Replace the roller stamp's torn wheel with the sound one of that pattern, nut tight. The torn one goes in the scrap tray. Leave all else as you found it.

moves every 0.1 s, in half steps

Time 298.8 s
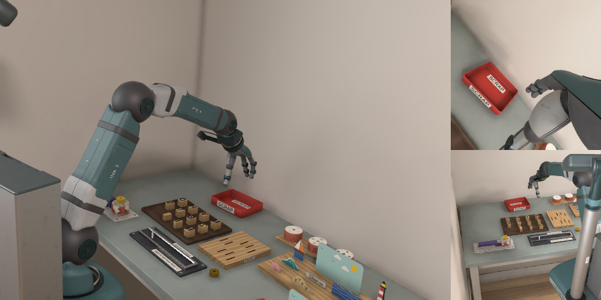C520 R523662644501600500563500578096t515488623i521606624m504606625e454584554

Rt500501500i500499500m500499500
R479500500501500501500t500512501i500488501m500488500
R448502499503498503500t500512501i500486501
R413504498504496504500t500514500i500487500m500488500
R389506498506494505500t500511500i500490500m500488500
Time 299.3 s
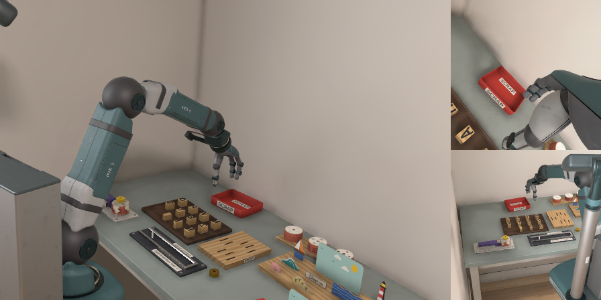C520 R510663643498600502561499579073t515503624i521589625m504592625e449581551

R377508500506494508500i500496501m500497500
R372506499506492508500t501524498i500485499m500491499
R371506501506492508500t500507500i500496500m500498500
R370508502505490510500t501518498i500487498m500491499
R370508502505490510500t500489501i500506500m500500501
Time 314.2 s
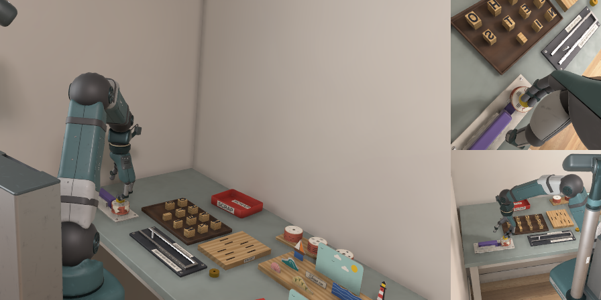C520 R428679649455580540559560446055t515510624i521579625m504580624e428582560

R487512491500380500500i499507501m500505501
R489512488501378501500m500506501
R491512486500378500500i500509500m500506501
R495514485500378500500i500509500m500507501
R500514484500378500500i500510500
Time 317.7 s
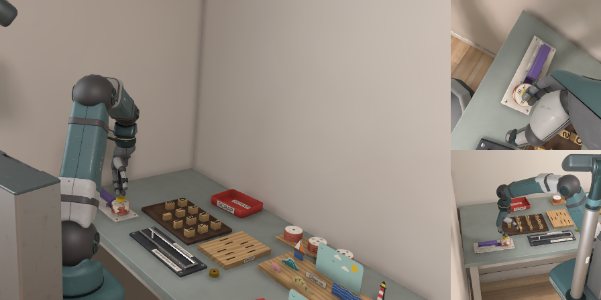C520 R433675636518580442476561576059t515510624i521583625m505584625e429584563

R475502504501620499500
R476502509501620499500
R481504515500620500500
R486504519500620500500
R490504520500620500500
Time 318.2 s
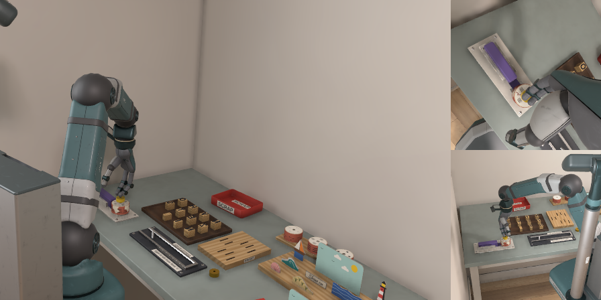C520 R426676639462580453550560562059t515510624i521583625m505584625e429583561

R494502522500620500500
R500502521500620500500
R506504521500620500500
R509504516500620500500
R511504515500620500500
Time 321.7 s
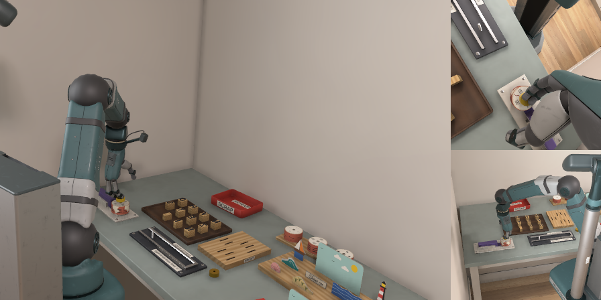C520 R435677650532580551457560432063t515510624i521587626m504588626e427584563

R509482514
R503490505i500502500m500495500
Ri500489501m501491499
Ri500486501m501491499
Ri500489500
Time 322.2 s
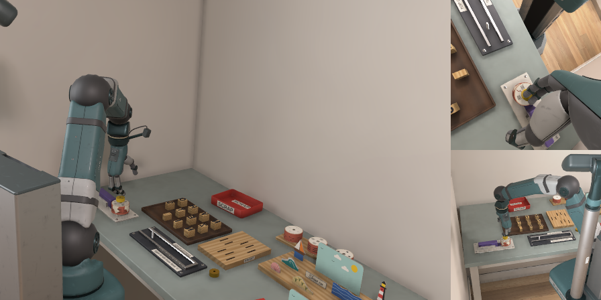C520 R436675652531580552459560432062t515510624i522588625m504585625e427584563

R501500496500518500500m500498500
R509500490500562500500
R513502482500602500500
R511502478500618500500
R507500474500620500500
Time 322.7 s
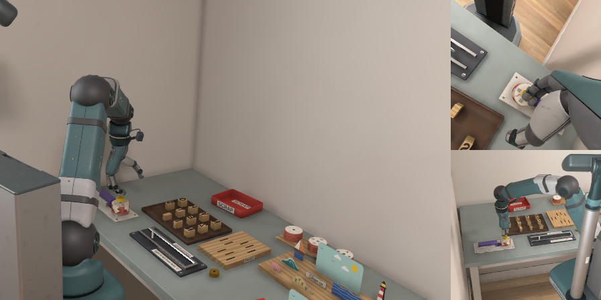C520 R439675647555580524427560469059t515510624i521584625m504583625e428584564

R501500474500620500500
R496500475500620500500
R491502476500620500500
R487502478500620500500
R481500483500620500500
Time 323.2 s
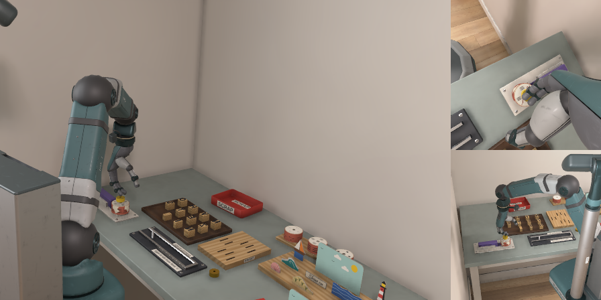C520 R438675638547580462438560551059t515510624i521584625m504583625e429584564

R477500487500620500500
R475500492500620500500
R476500497500620500500
R476502506500620500500
R478504513500620500500
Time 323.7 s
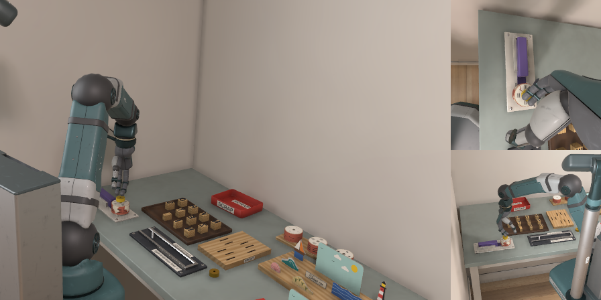C520 R430675636494580440508560579059t515510624i521584625m504583625e429583562

R483504517500620500500
R486504519500618500500
R490504520500618500500
R497504521500620500500
R503502521500620500500
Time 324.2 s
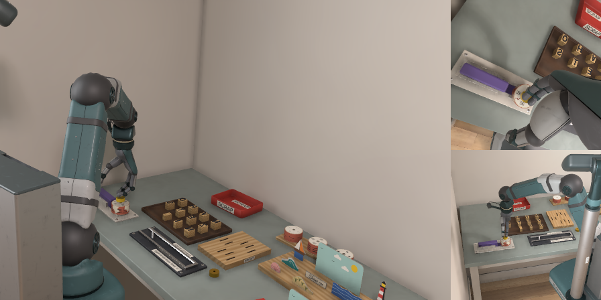C520 R424676643442580483577560521059t515510624i521584625m504583625e429582560

R507502519500620500500
R509504516500620500500
R512504513500620500500
R515504510500620500500
R513508506500602500500
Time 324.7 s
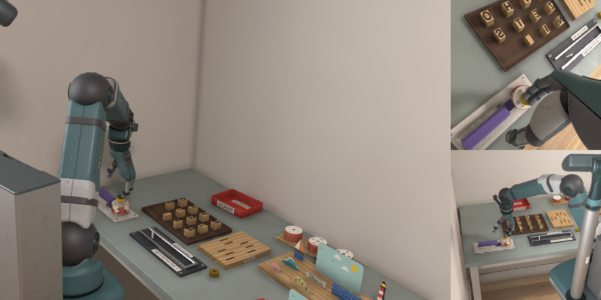C520 R427677649459580544555560442059t515510624i521584625m504583625e428582560

R509516502500558500500
R501520499500500500500
R494516498500438500500
R488514495500396500500
R487512494500380500500i500506501m500505501
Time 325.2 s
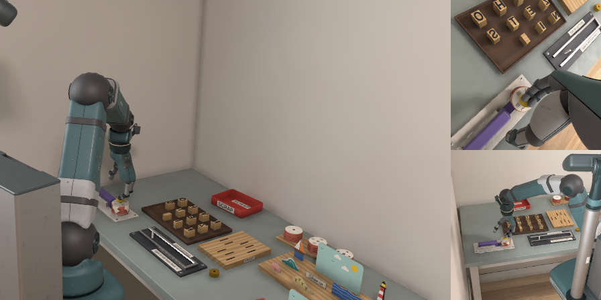C520 R427679648453580537562560450055t515510624i521579624m504579624e428582560

R490512491500376500500m500506501
R489512488500376500500i500508501m499507501
R493512486501376501500i500509501m500508501
R498512485500376500500i500509501
R500514484500376500500i500510501m500508502
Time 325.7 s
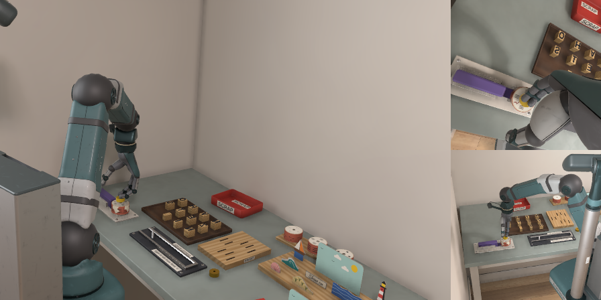C520 R426678643445580476573560533055t515510624i521579625m504581624e430583562

R505514486500376500500i500511501m500508502
R508514485497376500500i501512500m500509501
R511514488497376500500m500510501
R512514492497374500500i501513500
R515514495497374500500i501514500m500510501
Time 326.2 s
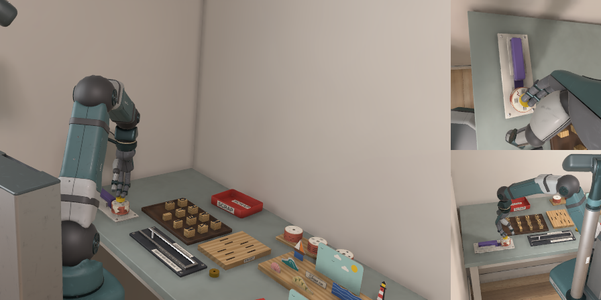C520 R431678639497581441504559581056t515510624i520580626m504581625e429585565

R514514499496376499500m500510501
R514514502496376499500i502515499m500511501
R514516505496376499500i502515499
R513516509496376499500i502516499
R512516511496376499500m500511501
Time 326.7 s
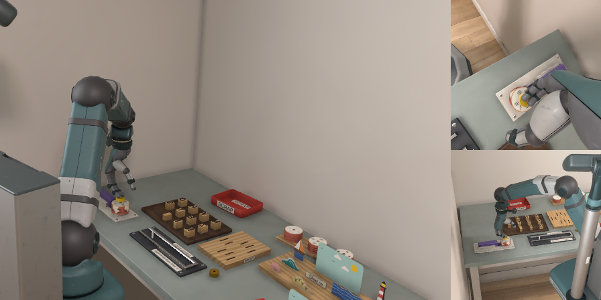C520 R436678641552580472430560540057t515510624i521581625m504582625e428585566

R508516512496376499500i501516499m500511501
R507516514496376499500
R502516515497376500500i500516499
R505510515497394500500m500510501
R512492516497442500500
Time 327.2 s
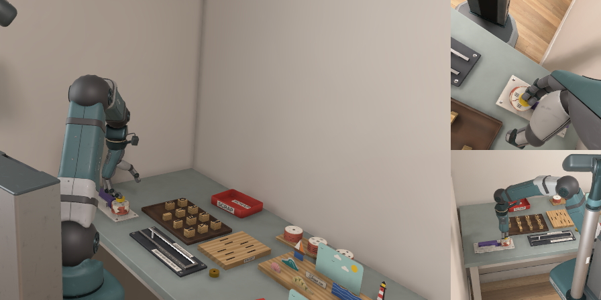C520 R437677647552580531432560459060t515510624i522585625m504585626e427584564

R516476515500490500500
R507470507508524499500i500508500m500503500
R497476500517550502500i499494501m500493499
R491492498524576506500i499487501m500491499
R491508498528592511500i500488500
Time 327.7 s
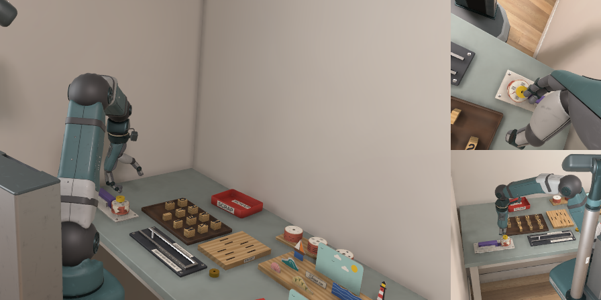C520 R438672648557578527425562477066t515510624i521593625m504589626e427582561

R493510496529598515500i500493500
R494510498530600521500
R494510498528598525500m500499500
R496510496529596531500
R497508495530594535500
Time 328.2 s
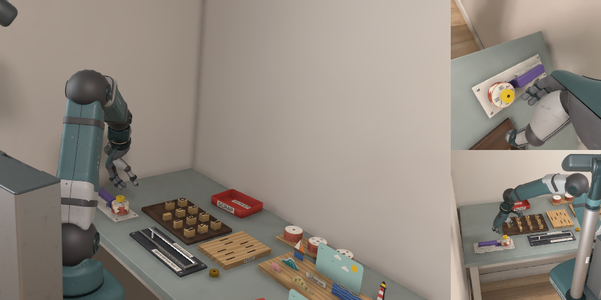C520 R436676647549587494437540567059t515510624i521583625m504584625e428579553

R498508493531592538500
R498510490531590543500
R499510492528584544500
R499508492525570541500
R501506493520550531500
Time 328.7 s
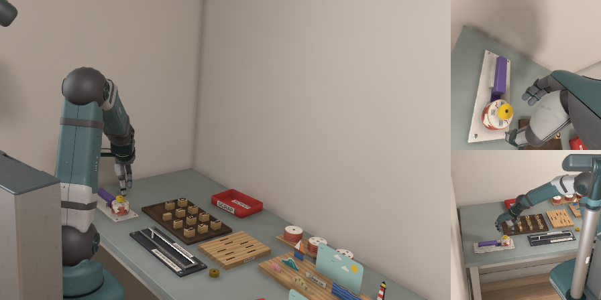C520 R435678645507600496498505600059t515510624i521583625m504584625e429576544

R501504496511526515500
hold
R500500500500500500500
hold
R496506499t500505500i500495500m500495500
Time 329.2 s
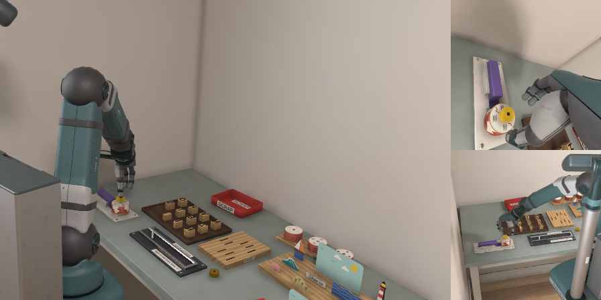C520 R434679644500600500509500600059t515510624i521583625m504584625e429576543

R483522501500496500500
R477534501500494500500t500505500i500495500m500495500
R483534501t500504500i500495500m500495500
R493526499t500504500i500495500m500495500
R497514500t500504500i500495500m500495500
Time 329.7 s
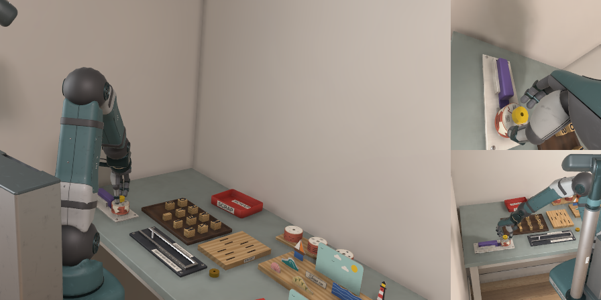C520 R431685644500600500506500600044t515517624i521575625m504575625e428577547

Rt500504500i500495500m500495500
Rt500504500i500495500m500495500
Rt500504500i500495500m500495500
Rt500504500i500495500m500495500
Rt500504500i500495500m500495500
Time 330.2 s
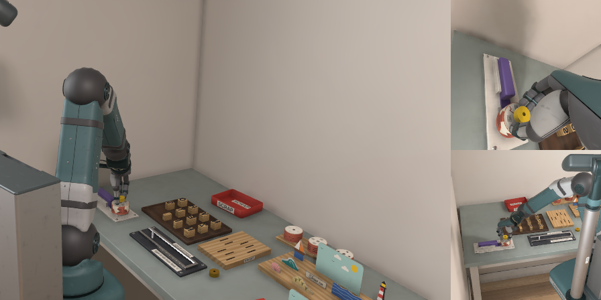C520 R431686644500600500506500600030t515523624i521567625m504568625e428577548

Rt500504500i500495500m500495500
Rt500504500i500495500m500495500
Rt500504500i500494500m500499500
Rt500501500i500498500m500499500
Rt500506499i500496499m500497499
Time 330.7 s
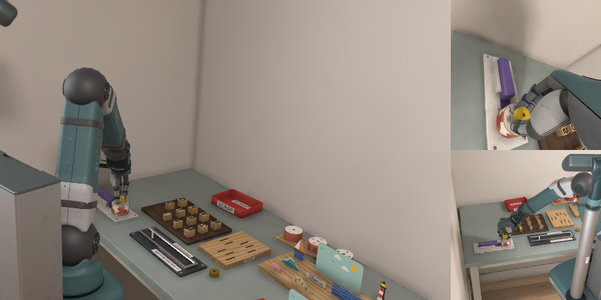C520 R431686644500600500506500600022t515526625i521562626m504564626e428577548

Rt501509497i500494497m500496498
Rt501509498
Rt501510498i499493498m500495499
Rm500495499
R501496499
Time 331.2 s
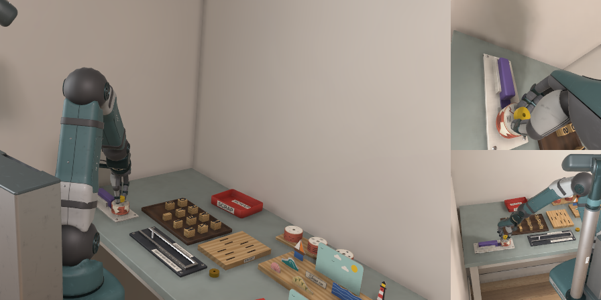C520 R431686644500600500506500600020t515527624i521561625m504563626e428577548

R501492499
R500488500
R500486500
R500484500
R500486500
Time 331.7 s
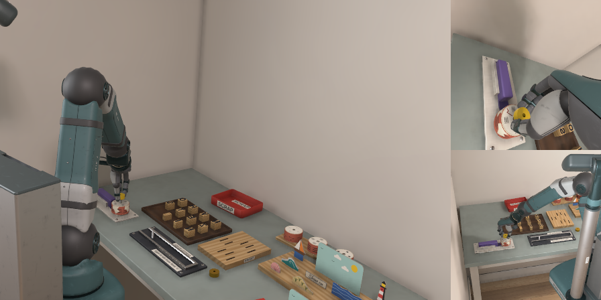C520 R431683644500600500506500600020t515527624i521561625m504562626e428576546

R500492500
hold
hold
R508492515
R513484533500502500500
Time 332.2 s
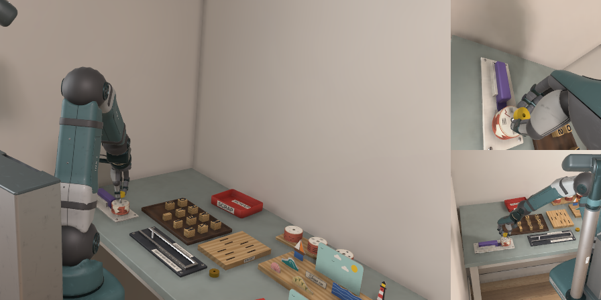C520 R431681645500600500507500600020t515527624i521561625m504562626e428576546

R523488555500504500500
R531496573500506500500
R535506581500506500500
R533514580
R528538562501504499500t501512497i500493498
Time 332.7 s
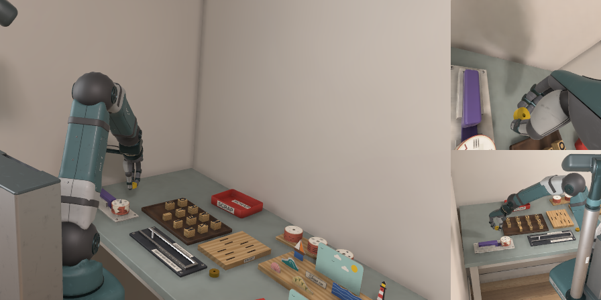C520 R438681662500600499511501599020t515527624i521561625m504562626e431582560

R520562541t501513497i500492498m500495498
R510570519t501514496i500491497m501494497
R503560505
R501542499t501512497i499493498m500495498
R501526499t500510498i499495499m500496499
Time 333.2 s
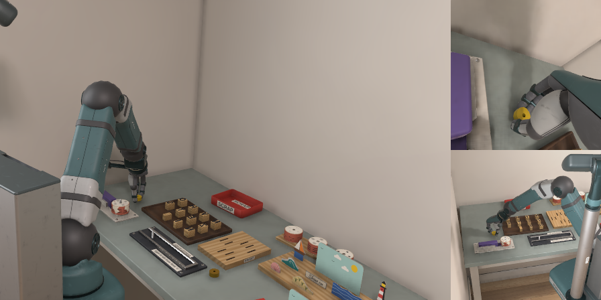C520 R441696669500600500512500599019t515527624i521560625m504562625e433589571

R499514499
Ri500494498
Rt501511497
Rt502513497i500493498m500495498
Rt501510497i499495498m500496498
Rt500503499i500498499m500499499
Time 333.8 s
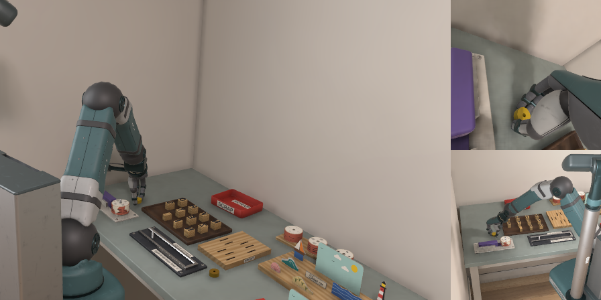C520 R441698669500600500512500599020t514527624i521561625m504562625e433590572

Rt500499500i500501500m500501500
Rt500497500i500503500m500503500
Rt500495500i500505500m500505500
Rt501484500i500521500m500518500
Rt501469499i499536498m500522500
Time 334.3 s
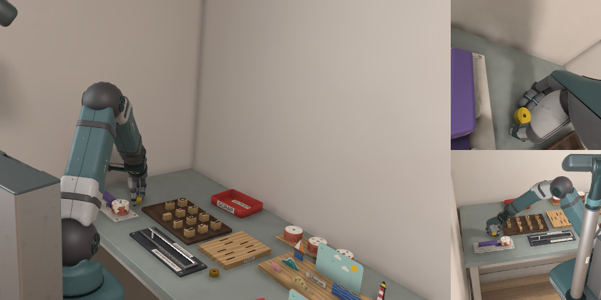C520 R441698669500600500512500599045t515515625i522574626m504575626e433590572

Rt501466498i499543495m500529500
Rt500483499i499530495m501528498
Rt500497500i500505500m501524497
Rt500504501i500492503m500511498
Rm500496501
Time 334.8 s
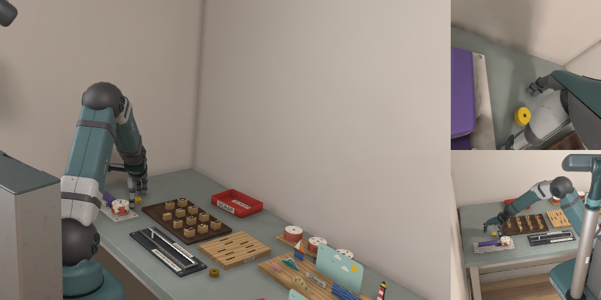C520 R441698669500600500512500599096t515494624i521602624m504608623e433590572

Ri500495502m500491502
hold
R500494500
R500470500
R501442496
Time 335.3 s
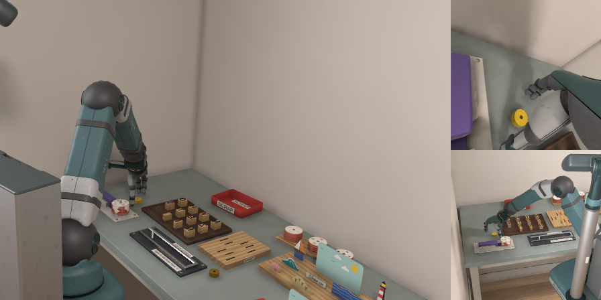C520 R441694669500600500512500599090t515495624i521599626m505600625e433589571

R494426471
R485430444
R478456416500498500500
R476488401497496500500
R476502409
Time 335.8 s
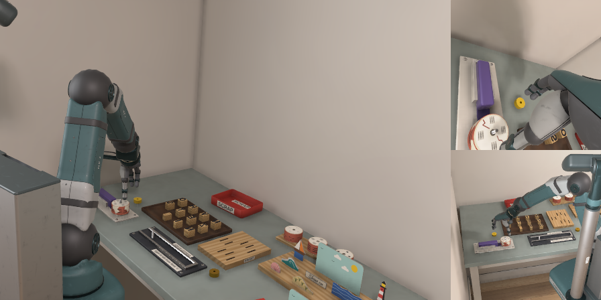C520 R436683650500600500510500599090t515495624i521599626m505600625e430579552

R480504432499498501500
R489504464
hold
R500500500
hold
R497502500500498500500t500505500i501496500m500495500
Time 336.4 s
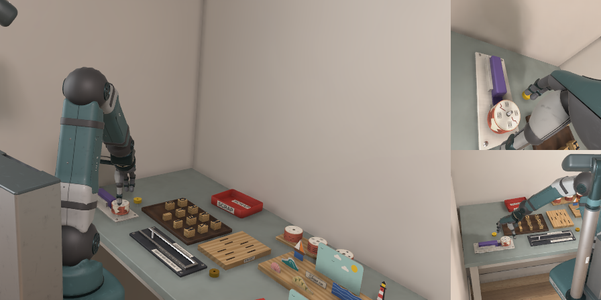C520 R434683644500600500510500600090t515495624i521599626m505600625e429576545

R489520501500496500500
R479536503500494500500i500496500m500495500
R482540503t500504500i500496500m500495500
R489534501t500504500i500496500m500495500
R497520500t500504500i500496500m500495500
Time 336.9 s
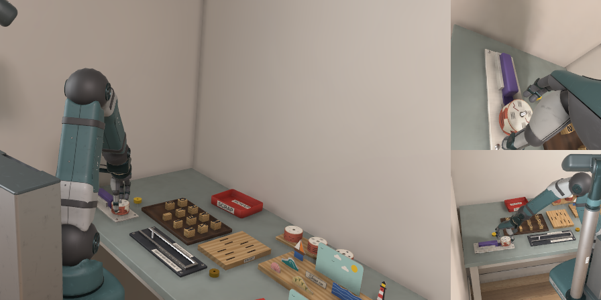C520 R431690644500600500507500600077t515501625i521593626m505592625e429578551

Rt500504500i500496500m500495500
R500500500t500504500i500496500m499495500
Rt500504500i500496500m499495500
Rt500504500i500496500m500495500
Rt500504500i500496500m500495500
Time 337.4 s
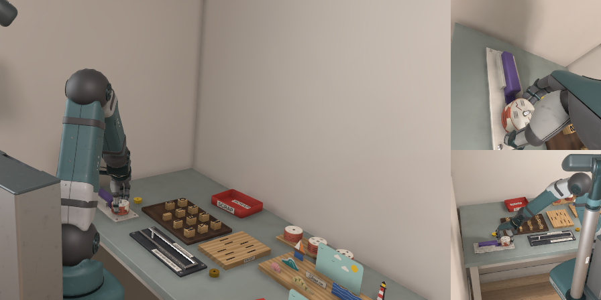C520 R431691644500600500507500600063t515508625i521586626m504584625e429578551

Rt500504500i500496500m500495500
Rt500504500i500496500m500495500
Rt500504500i500495500m500495500
Rt500504500i500495500m500499500
Rt500499500i500495500m500501500
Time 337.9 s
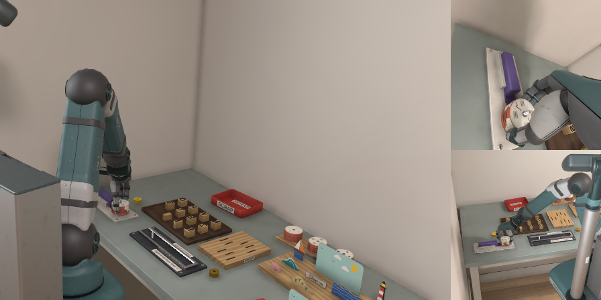C520 R431691644500600500507500600052t515512625i521579626m504579626e429578551

Rt500500499i500499500m500499500
Rt500506499i500497499m500496499
Rt501513499i500492499m500494499
Rt501516498i500489498m500493498
hold
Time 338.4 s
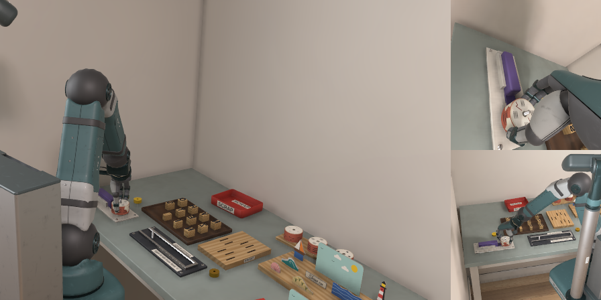C520 R431691644500600500507500600049t515514624i521577625m504578625e429578551

Rt501516498i499489498m501492498
hold
R501496499t500516498
R501484499
R501464499
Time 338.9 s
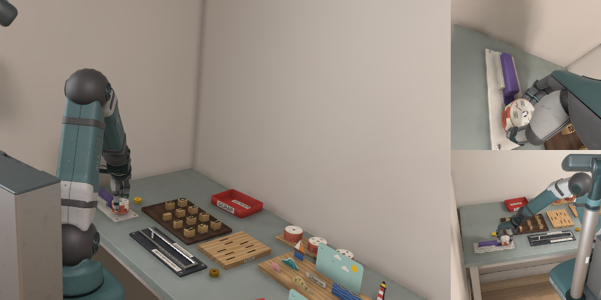C520 R431689644500600500507500600049t515514624i521577625m504578625e429578550

R503436500
R511418502500502500500
R546432514500510500500
R582458528500518500500
R607482536500522500500
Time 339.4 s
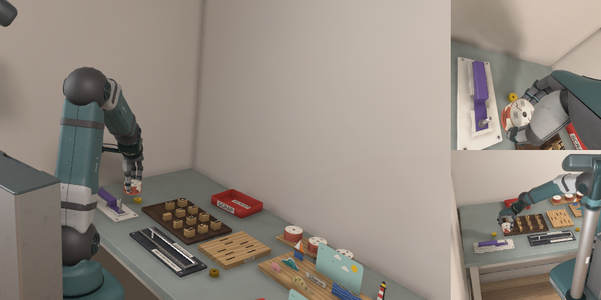C520 R443674648500600500516500599048t515514624i521577625m504577625e430576544

R615494536500522500500
R618500535500522500500
R618500535500522500500
R620500534501520499500
R621500535501518499500
